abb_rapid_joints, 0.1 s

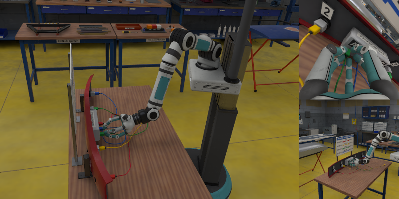R joints -53 63 95 41 -53 93, 595 497 85, 89 31 -33, 22 -93 -29, 25, tips 0 -21 147, 19 -6 147, 12 16 146, -12 16 148, -19 -6 148. Torso joints 786. Base. Camera 343 1569 910, 4 -87 -50, -99 -8 7
MoveAbsJ [-53.3,62.5,95.4,41.1,-53.1,93.0], vmax, fine, tool0;
g_MoveTo 24.7;
Set_thumb [0.0,-20.9,146.9];
Set_index [19.5,-6.3,146.7];
Set_middle [12.0,16.2,146.3];
Set_ring [-12.2,15.9,148.1];
Set_little [-19.4,-5.8,147.9];
Set_torso [786.1];
Set_base [0.0,0.0,0.0];

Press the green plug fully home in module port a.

MoveAbsJ [-54.0,58.4,98.3,43.8,-49.3,90.9], vmax, fine, tool0;
g_MoveTo 43.1;
Set_thumb [0.0,-31.0,146.9];
Set_index [29.1,-9.4,146.7];
Set_middle [18.1,24.9,146.8];
Set_ring [-18.3,25.1,147.1];
Set_little [-29.6,-9.4,146.9];
Set_base [-0.2,-0.1,0.0];
